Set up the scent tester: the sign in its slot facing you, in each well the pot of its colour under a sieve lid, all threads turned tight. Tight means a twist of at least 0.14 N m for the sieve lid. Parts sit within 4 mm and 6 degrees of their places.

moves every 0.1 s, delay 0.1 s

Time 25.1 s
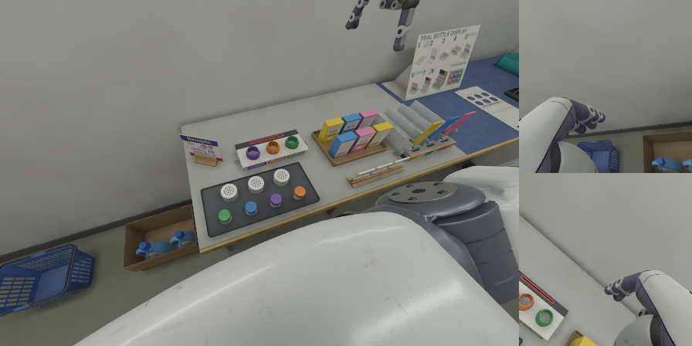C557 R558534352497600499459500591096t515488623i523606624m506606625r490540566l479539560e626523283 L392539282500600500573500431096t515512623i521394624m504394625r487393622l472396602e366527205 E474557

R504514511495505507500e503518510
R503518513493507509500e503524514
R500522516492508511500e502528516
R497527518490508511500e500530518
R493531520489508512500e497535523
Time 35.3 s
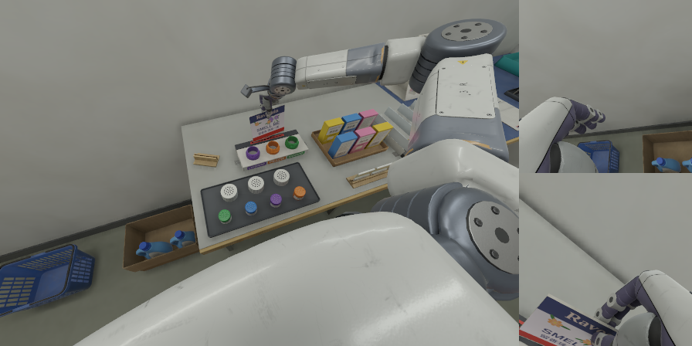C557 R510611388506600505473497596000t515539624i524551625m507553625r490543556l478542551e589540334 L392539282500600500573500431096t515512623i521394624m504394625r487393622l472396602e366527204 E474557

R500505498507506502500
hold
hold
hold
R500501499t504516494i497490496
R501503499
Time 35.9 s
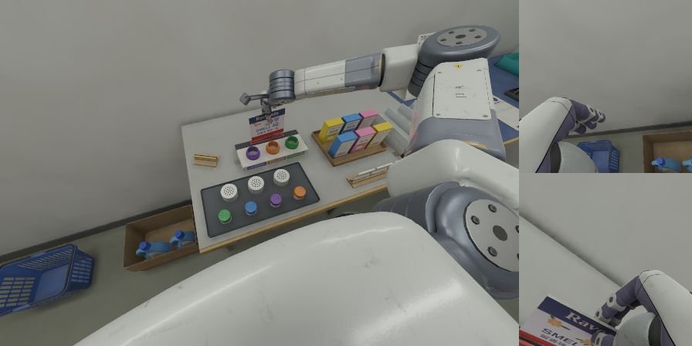C557 R510612388504599511478491597000t515539624i524551625m507553625r490543556l478542551e589541334 L392539282500600500573500431096t515512623i521394624m504394625r487393622l472396602e366527204 E474557

R501504500
R500503500
R500503500
R500503500
R500504500
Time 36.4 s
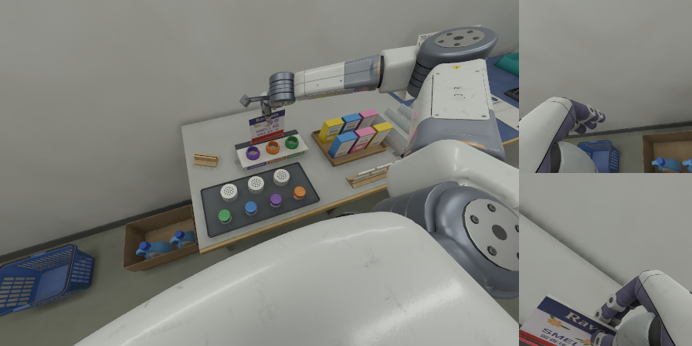C557 R510614388504599510478491597000t516539624i525551625m507553625r490543556l478542551e589542334 L392539282500600500573500431096t515512623i521394624m504394625r487393622l472396602e366527204 E474557

R500504500
hold
hold
hold
R498501500500500501500
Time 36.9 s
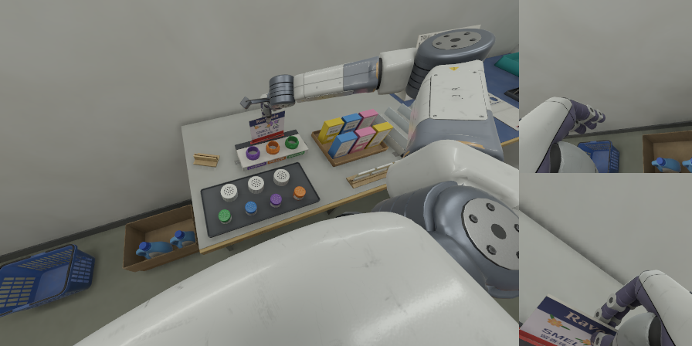C557 R510615388504599510478491597000t516539624i525551625m507553625r490543556l478542551e589542334 L392539282500600500573500431096t515512623i521394624m504394625r487393622l472396602e366527204 E474557

R497501500
R498503500500500502500
R500505500
R503507499499500502500
R504506499499500502500
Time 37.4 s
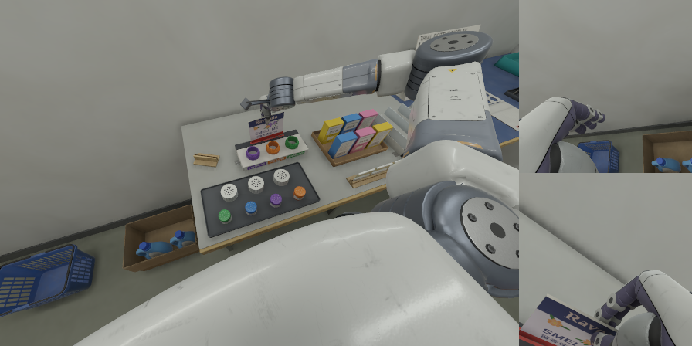C557 R509617388502599510478491597000t516539624i525551625m507553625r490543556l478542551e589544334 L392539282500600500573500431096t515512623i521394624m504394625r487393622l472396602e366527204 E474557

R505506498499500502500m498493497
R505506497499500503500
R505507497499500503500
R504506498
R503504499500500501500
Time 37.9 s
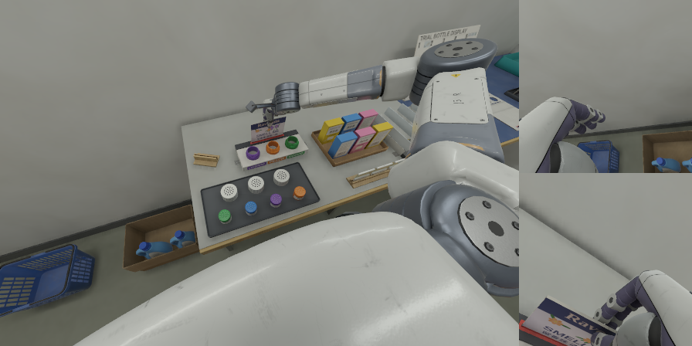C557 R512621386497600509479491597000t515539624i525551625m505553625r490543556l478542551e592546333 L392539282500600500573500431096t515512623i521394624m504394625r487393622l472396602e365527204 E474557

hold
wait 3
Rt502508497i498495498m500496498
R500501501t499500500i500499500m500499500
Rt500498500i500502500m500502500
R500501502t500497500i500503500m500503500
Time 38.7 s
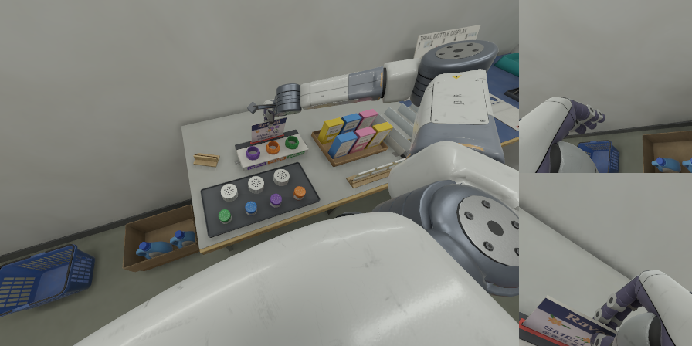C557 R512621387497600509479491597002t515537624i525552626m506554625r490543556l478542551e593546333 L392539282500600500573500431096t515512623i521394624m504394625r487393622l472396602e366527204 E474557

R499501503
R499500503t500499500
R499499502t500501500i500504500m500501500r500498504l501498502
R499499502l500499503
R499499502i499503500r500498507l501498505
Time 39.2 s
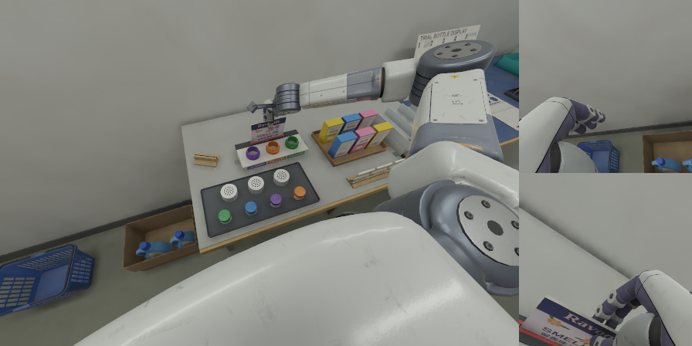C557 R511621388497600509479491597006t515536624i524557625m506557625r490541559l478541553e592546333 L392539282500600500573500431096t515512623i521394624m504394625r487393622l472396602e366527204 E474557

R499500502m501501500l500499504
R499500502
R499500502r500500502l500500502
Rr500500502
R500500501r500500502l501500502
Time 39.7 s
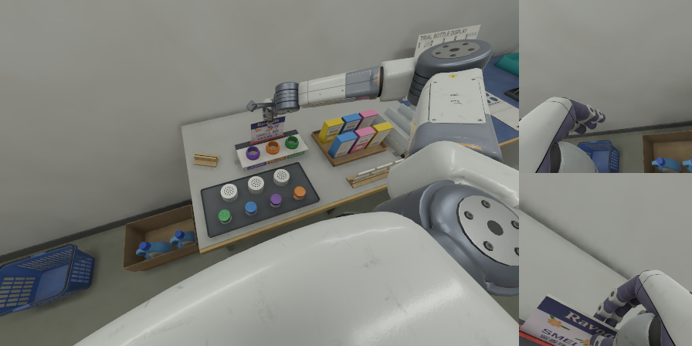C557 R511621389497600509479491597006t515536624i524557626m507557625r490541564l478540558e592546333 L392539282500600500573500431096t515512623i521394624m504394625r487393622l472396602e366527204 E474557

Rr500500502
hold
hold
R500500501
hold
R499500501
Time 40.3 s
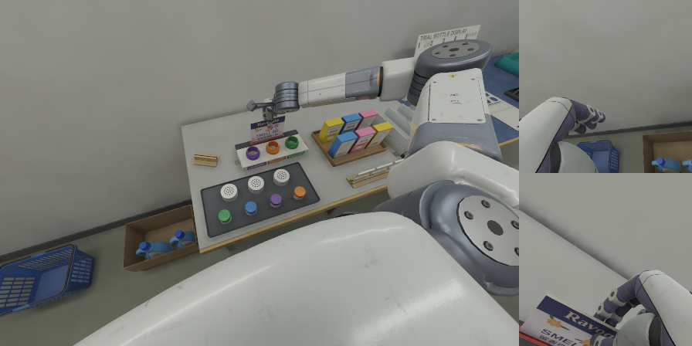C557 R511621389497600509479491597006t515536624i524557626m507557625r490541566l479540559e591546333 L392539282500600500573500431096t515512623i521394624m504394625r487393622l472396602e366527204 E474557

R499500501
hold
hold
hold
Rt500488500i500512500m500512500
R500499500t500476500i500520500m500522500
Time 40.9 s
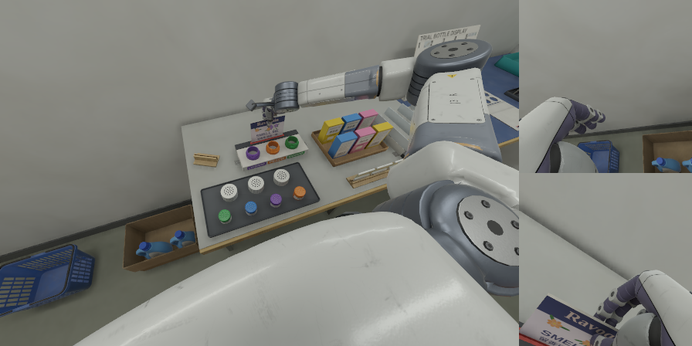C557 R511621389497600509479491597018t515531624i524563626m507564625r490541566l479540559e591546334 L392539282500600500573500431096t515512623i521394624m504394625r487393622l472396602e366527204 E474557

R500498500t500469500i500527500m500527500
R500497500i500523500m500522500
R500493500
R500487500
R499481498
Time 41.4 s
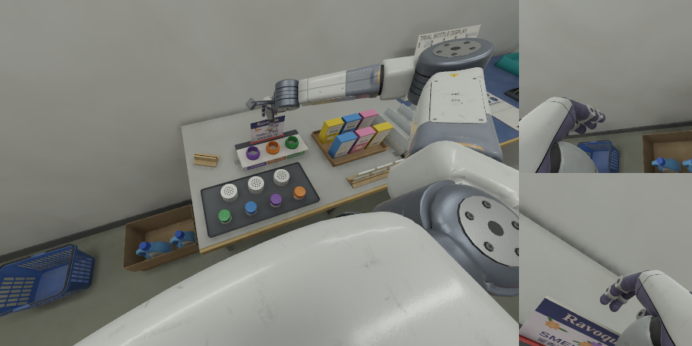C557 R511617389497600509479491597071t515504624i524590626m507590625r490541566l479540559e592545333 L392539282500600500573500431096t515512623i521394624m504394625r487393622l472396602e366527204 E474557

R498478493499501500500
R492482480e500489499
R485487465499502500500
R481493455499503499500
R480497452499503499500
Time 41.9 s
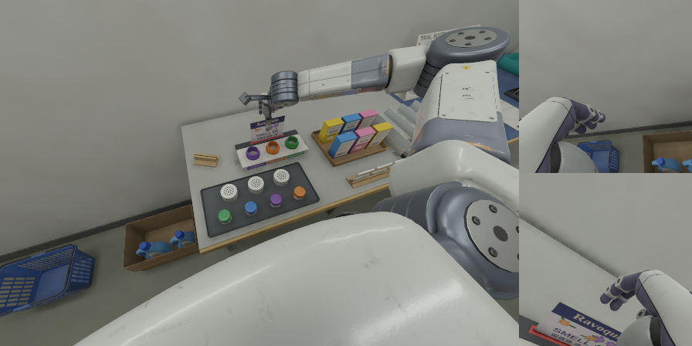C557 R505610374498600507482492598072t515503624i524590626m507590625r490541566l479540559e591541333 L392539282500600500573500431096t515512623i521394624m504394625r487393622l472396602e365527204 E474557

R479499450498503499500
R479500450498503500500
R479501450498503500500e470496512
R479501449498503499500
R479500450498503499500
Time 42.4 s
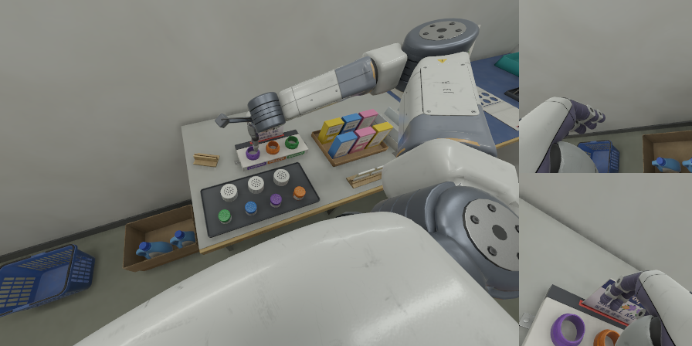C557 R495610351498600505487494599072t515503624i524590626m507590625r490541566l479540559e577539339 L392539282500600500573500431096t515512623i521394624m504394625r487393622l472396602e365527204 E474557

R479500450498503499500
R479500450499503499500
R479500450498503499500
R479501449498503500500
R479501449498503500500e438496500
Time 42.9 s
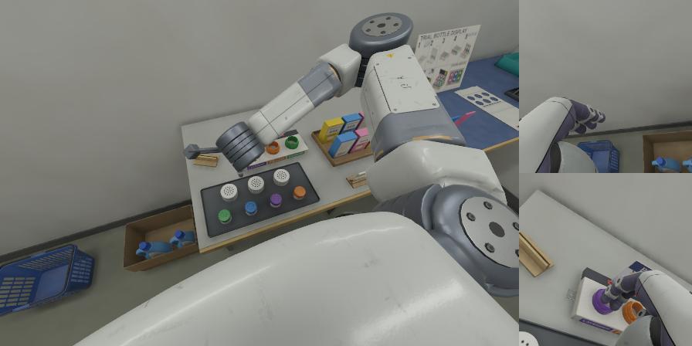C557 R483610323499600503493497600072t515503624i524590626m507590625r490541566l479540559e552540344 L392539282500600500573500431096t515512623i521394624m504394625r487393622l472396602e366527204 E474557

R480504451498503500500e431482491
R481507455e431473484
R483515460499502499500e438484483
R487521468499502499500e451504485
R491528476e463520489
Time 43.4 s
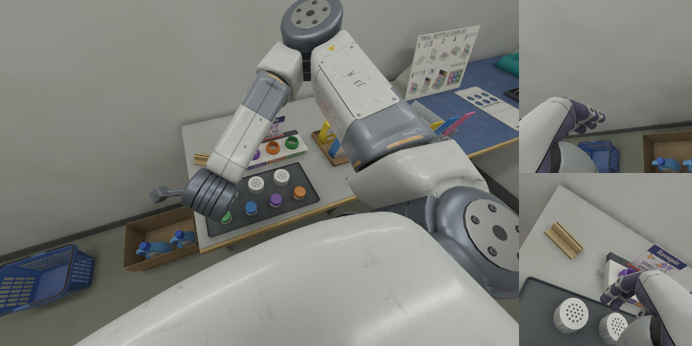C557 R474617302500600501497499600072t515503624i524590626m507590625r490541566l479540559e520535338 L392539282500600500573500431096t515512623i521394624m504394625r487393622l472396602e366527205 E474557

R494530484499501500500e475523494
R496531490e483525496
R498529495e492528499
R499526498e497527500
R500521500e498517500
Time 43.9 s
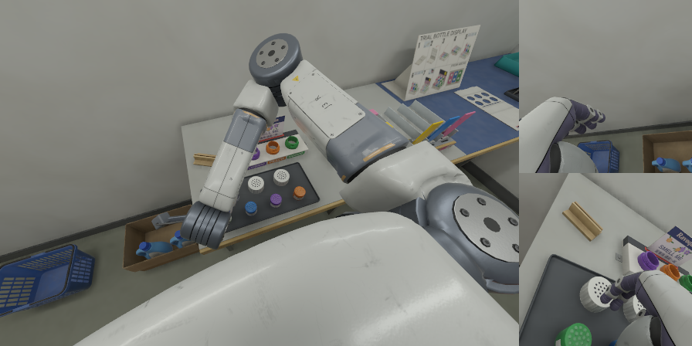C557 R473631298500600501498499600072t515503624i524590626m507590625r490541566l479540559e511548336 L392539282500600500573500431096t515512623i521394624m504394625r487393622l472396602e366527204 E474557

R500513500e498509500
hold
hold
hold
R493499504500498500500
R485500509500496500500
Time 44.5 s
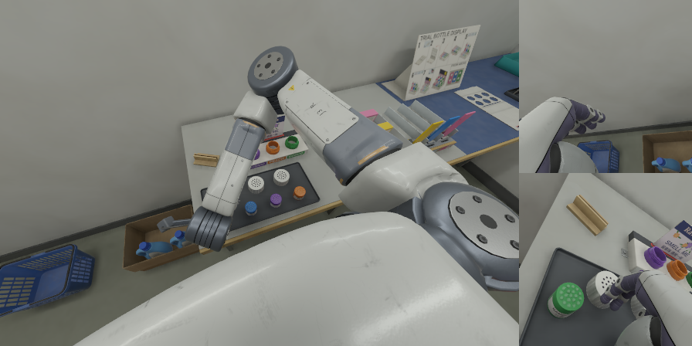C557 R472634299500600500497500600072t515503624i524590626m507590625r490541566l479540559e511550336 L392539282500600500573500431096t515512623i521394624m504394625r487393622l472396602e365527204 E474557

R478500513500493500500
R476500513500492500500
R478499512500493500500
R484499508500495500500
R491499504500497500500
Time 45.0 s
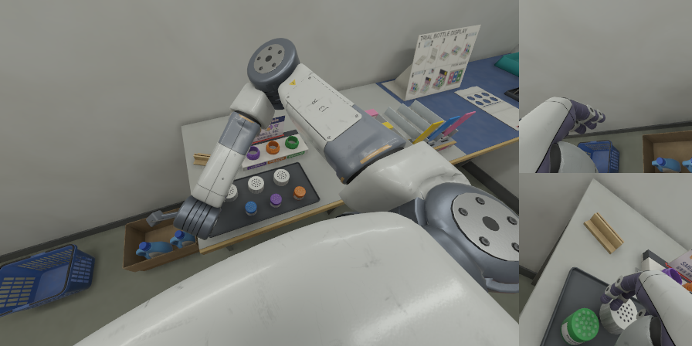C557 R462633304501600500486500599072t515503624i524590626m507590625r490541566l479540559e510546336 L392539282500600500573500431096t515512623i521394624m504394625r487393622l472396602e366527204 E474557

hold
hold
hold
R500508501t500506500i500490500m500495500
R500515502e503517503
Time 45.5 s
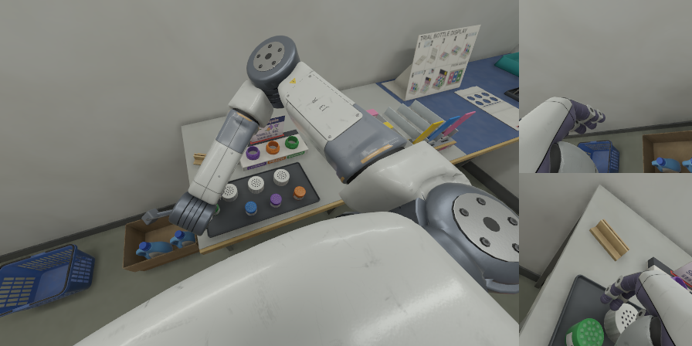C557 R460635305500600500484500599065t515506624i524585626m507588625r490541566l479540559e510547336 L392539282500600500573500431096t515512623i521394624m504394625r487393622l472396602e366527204 E474557

R500519501t500506500i500497500m500495500e506528503
R500516501t500505500i500497500m500495500e505524502
R500510500t500501500i500499500m500499500e502511501
Rt500505500i500495499m500498499r500500499e500503500
Rt500502500i500499500m500497500r500499500
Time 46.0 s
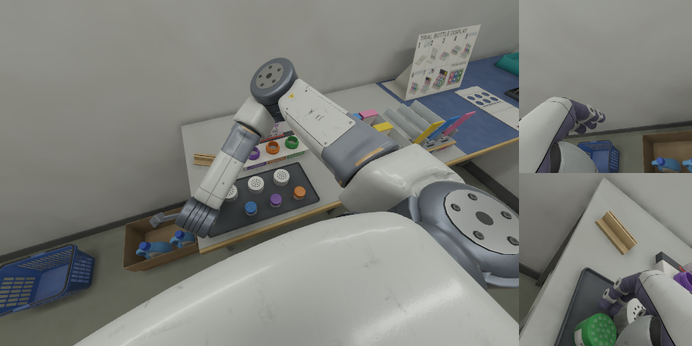C557 R460641306500600500484500599054t515512624i524579625m507583625r490541566l479540559e512555336 L392539282500600500573500431096t515512623i521394624m504394625r487393622l472396602e366527204 E474557

Rt500506500i500497500m500496500r500500499
Rt499500500i500501500m500500501r500500501
Rt500511500i500488500m500490500
R500500500t500511500i500488500m500488500
Rt500511500i500488500m500487500
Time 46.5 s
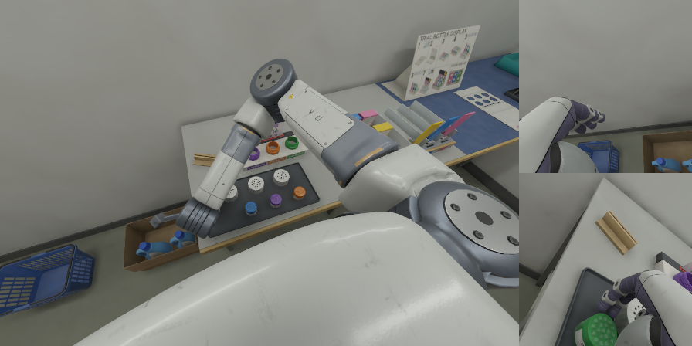C557 R460641305500600500484500599036t515521624i524571626m507573626r490540566l479540559e512556336 L392539282500600500573500431096t515512623i521394624m504394625r487393622l472396602e365527204 E474557

R500501500t500501500i500498500m500491500
R500495500t501506499i499496499m500499499r500500499
R501485500t501514497i499494498m499497497r500500497l500500498
R505473505t501517496i499493498
R511466511500502500500t501512497i499494498r500500497l501500497
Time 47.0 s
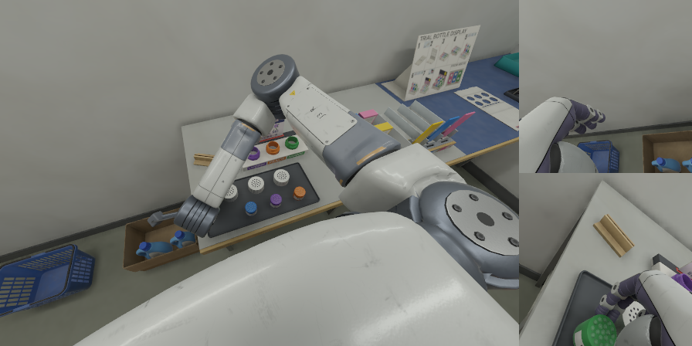C557 R462634307500600501485500599033t515522624i524570626m506571625r490540564l479540557e514552337 L392540282500600500573500431096t515512623i521394624m504394625r487393622l472396602e366527204 E474557

R520466519500504500500t501513497i499491498m500494498r500500497
R528474527500506500500t502514497i499490498m500493498r500500497l501501498
R534484533500507500500t502516497i499490498m500492498r500500497l500500498
R536492536499508500500t502518496i499489498r500500497l500500498
R538497537500508500500m500492498l500500498
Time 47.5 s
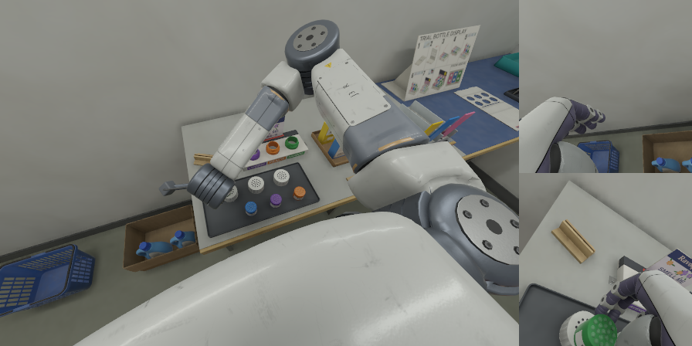C557 R477624322500600500496500600033t515522624i524569626m506570625r490540560l479540554e534541343 L392539282500600500573500431096t515512623i521394624m504394625r487393622l472396602e365527204 E474557

R539499538500508500500r500501497l500501498
R539500538500508500500l500501498
R539500538500509500500
R538500538501508499500
R538500538501508499500r499501499l500501499
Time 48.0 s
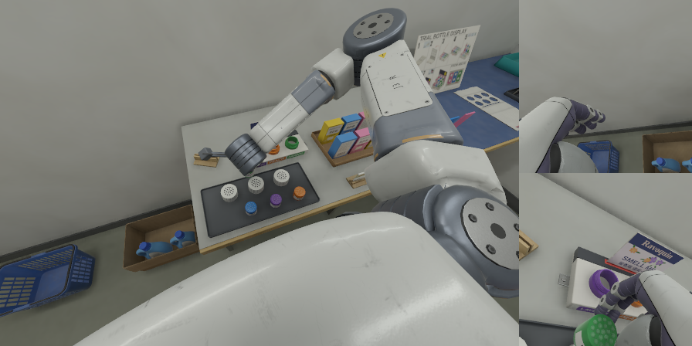C557 R495624339500600500509500600033t515522624i524569626m506570625r490541557l479541552e561538343 L392539282500600500573500431096t515512623i521394624m504394625r487393622l472396602e365527204 E474557

R538500538500508500500
R539500537500509500500e548505487
R539500537500508500500r500502499e547509485
R539500538500508500500
R538500538501508500500
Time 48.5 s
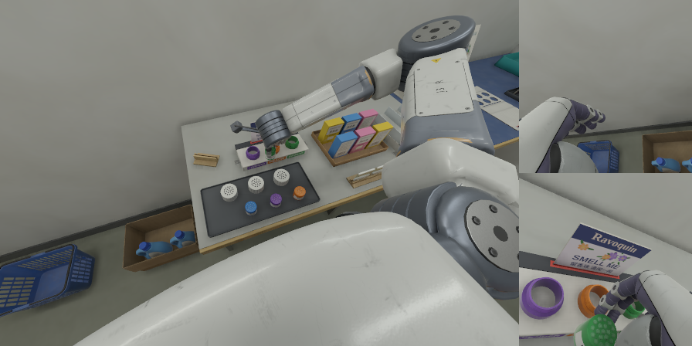C557 R518624360500600499525501597033t515522624i524569626m506570625r490543556l478542551e585540336 L392539282500600500572500431096t515512623i521394624m504394625r487393622l472396602e365527204 E474557

R538501537501508500500e534513483
R538500537500508500500
R536500534500508500500
R530499530501507500500
R522500522501505500500
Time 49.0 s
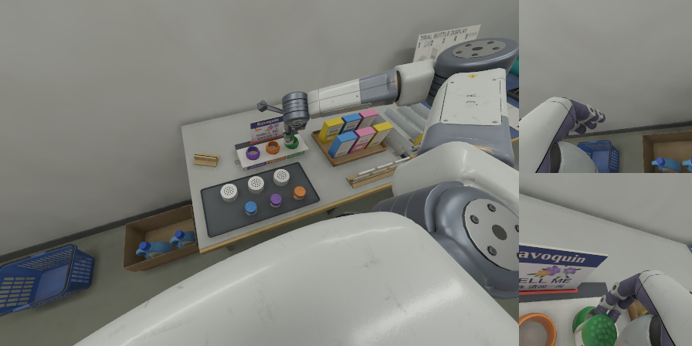C557 R534624376500600500537500593033t515522624i524569626m506570625r490543556l478542551e599544328 L392539282500600500573500431096t515512623i521394624m504394625r487393622l472396602e365527204 E474557

R513500513
R505500506
hold
hold
hold
R499505500
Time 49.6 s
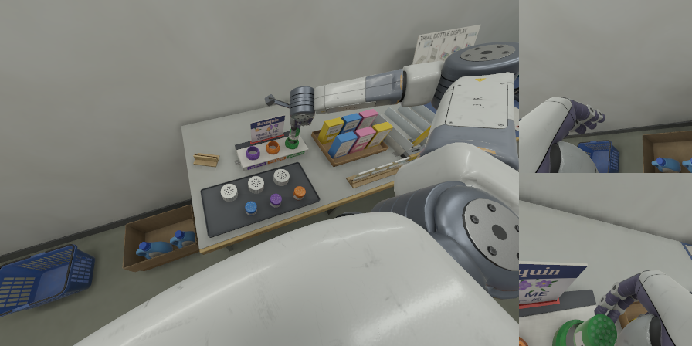C557 R538624379500600500539500592033t515522624i524569626m506570625r490543556l478542551e600544327 L392539282500600500573500431096t515512623i521394624m504394625r487393622l472396602e366527204 E474557

R499511500
R499516500
R500518500
R500518500
R500516500
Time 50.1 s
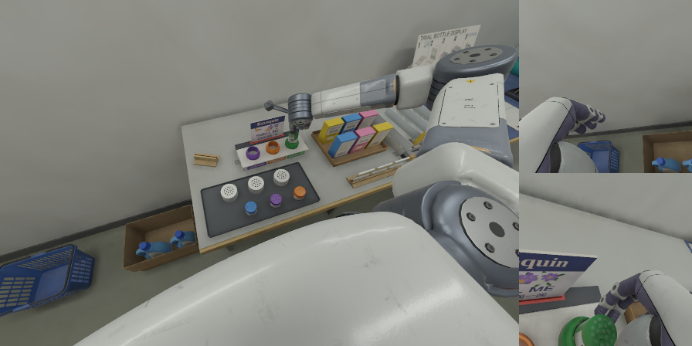C557 R537630380500600500538500592033t515522624i524569626m506570625r490543556l478542551e598547329 L392539282500600500573500431096t515512623i521394624m504394625r487393622l472396602e366527204 E474557

R500509500
hold
hold
Rt502514497i498491498m500495499
Rt501505499i499497499m500498499
R500498500t500499500i500501500m500501500
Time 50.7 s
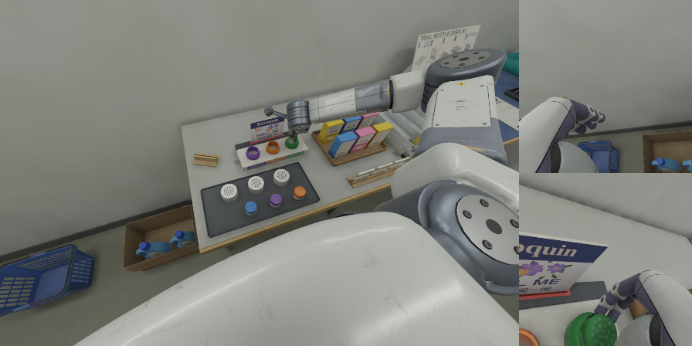C557 R537634380500600501539500592033t515522624i524569626m506570625r490543556l478542551e598548329 L392539282500600500573500431096t515512623i521394624m504394625r487393622l472396602e366527204 E474557

R500495498500502500500t500497500i500503500m500503500
R500490491500507500500t500495500i500505500m500505500
R500486482500514500500t500484500i500519499m500517500r500498504l500498504e497492502
R500487467500526500500t500484500i500523498m500519500l500499503
R500491455499536500500i499518498r500498507l501498506
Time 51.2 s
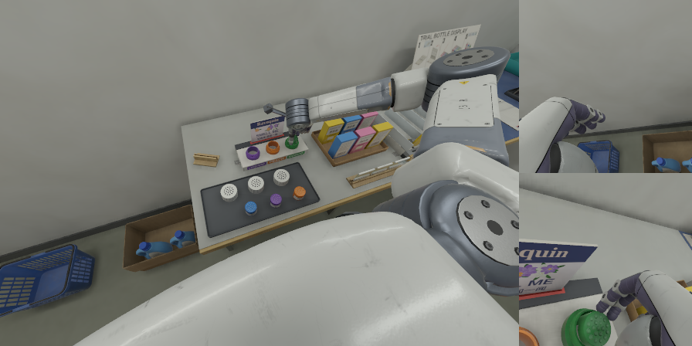C557 R537630374500600501551500586057t515511625i524583626m506582626r490542558l478541553e596546330 L392539282500600500573500431096t515512623i521394624m504394625r487393622l472396602e365527204 E474557

R501496447499542499500i500505500m500505500r500500504l500500503
R501498444499545499500t500499500i500497501r500500504l500500503
R502500443500546499500i500495501m500499500r500500502l500500502e481509510 Le500501500
R502500443500547500500r500500502e486508508
R502501443499546500500r500500502e487501506 Le500500499
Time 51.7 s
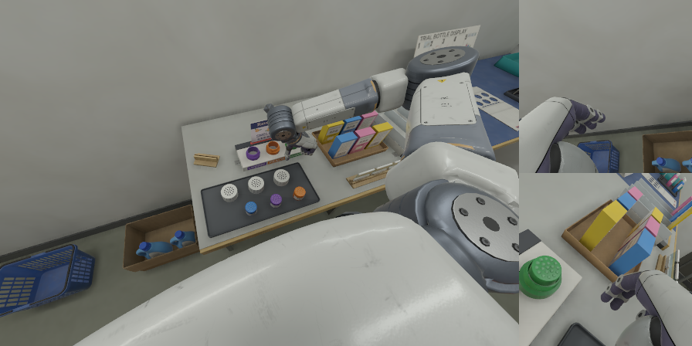C557 R538628344500600501598500519073t515503624i524591625m506591625r490541564l478540558e588550335 L392539282500600500573500431096t515512623i521394624m504394625r487393622l472396602e366527204 E474557

R501502446499543500500l501500501e494502504
R501506451499540499500r500499501e499507501
R501510457499535500500e504511498
R501513470499525500500l500499501
R501515482499515500500
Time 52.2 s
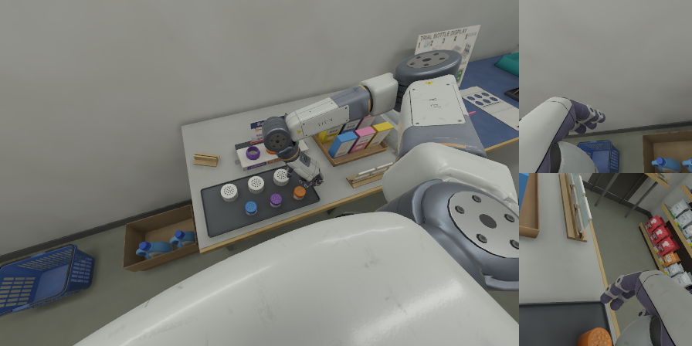C557 R538631322500600501590500457073t515503624i524591625m506591625r490540566l479540559e587553336 L392539282500600500573500431096t515512623i521394624m504394625r487393622l472396602e366527204 E474557

R500511491499507500500
R500505497
hold
hold
R500500500
R499504500t500510500i500490500m500490500
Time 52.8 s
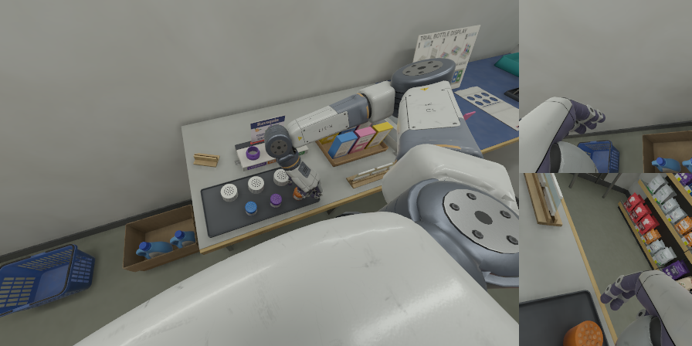C557 R538634319501600500588500452072t515503624i524590625m506591625r490540566l478539560e587555336 L392539282500600500573500431096t515512623i521394624m504394625r487393622l472396602e366527204 E474557

R498511500t500505500i500498500m500498500l500500499
R498516500i500497500m500497500l501500500
R499517500t500504500i500496500m500495500
R500513501t500504500i500496500m500495500
Rt500504500i500495500m500495500
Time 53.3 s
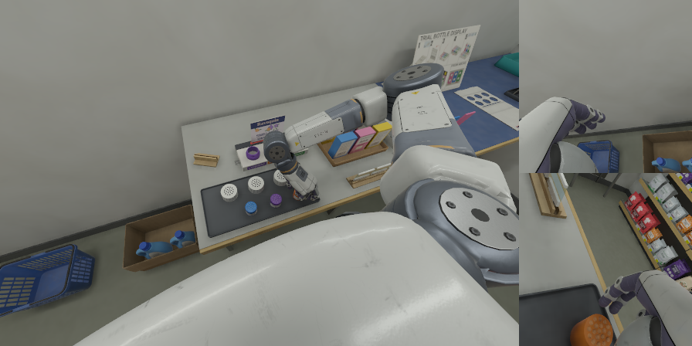C557 R538641319501600500588499452055t515512624i524582626m506582626r490540566l479539560e585558336 L392539282500600500573500431096t515512623i521394624m504394625r487393622l472396602e366527204 E474557

R500501500t500505500
Rt500499500i500499500m500499500
Rt500499500
Rt500505500i500494500m500494500
Rt500512500i500488500m500488500
R500501500i500488500m500488500
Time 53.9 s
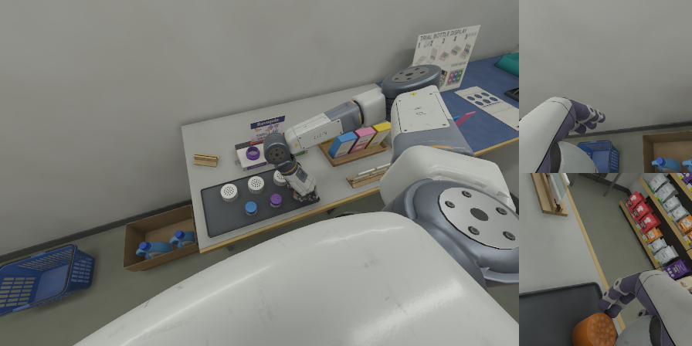C557 R538641319501600500588500452042t515518625i524575626m506575626r490540566l479539560e585558337 L392539282500600500573500431096t515512623i521394624m504394625r487393622l472396602e366527204 E474557

Rt500511500i500487500m500487500
R500499500t500502499i500498499m500499499
R500489500t501509498i499496499m500497498r500500498l500500498
R499478502t502517496i499495498m500495497r500500497l500500497
R497467506t502518495i499493498m500493497
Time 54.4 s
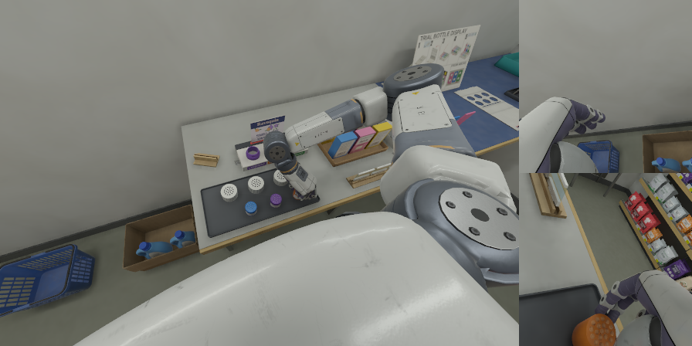C557 R537635320500600500588500452033t515522624i524570626m506570625r490540564l479539557e586556336 L392539282500600500573500431096t515512623i521394624m504394625r487393622l472396602e366527204 E474557

R494461513t502519495i499490497m500491497r500500497l501500497
R490464524t501518496r500500497e498480502
R485472535l501501498e489480505
R481484543i498490498r500500497l500501498e481481508
R480492548500500500500e476485509
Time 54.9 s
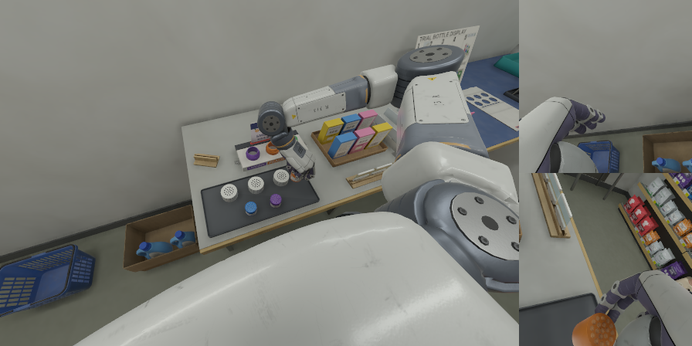C557 R531620336500600500588500452033t515522624i524570625m507570625r490540560l479540554e583546338 L392538282500600500573500431096t515512623i521394624m504394625r487393622l472396602e366526204 E474557

R479496550r500501497l500500498e472492510
R479498550e470498510
R479502548l500501498e467494509
R480503546e464493508
R481502545r499501499e467495506
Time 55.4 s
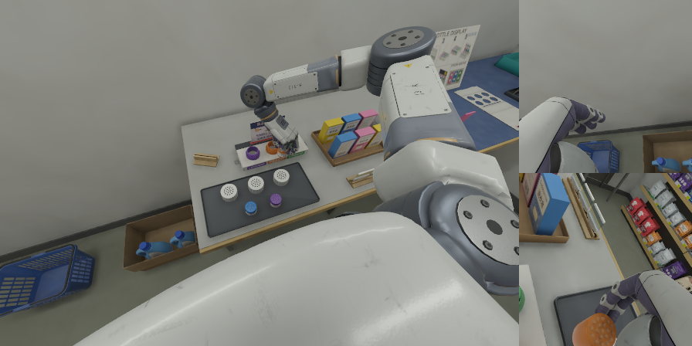C557 R521620361500600500587500452033t515522624i524570625m507570625r490541557l479541552e567543343 L392539282500600500573500431096t515512623i521394624m504394625r487393622l472396602e366527204 E474557

R483505539
R488508529
R493510519t502518496r500501499l500501499
R497507509
hold
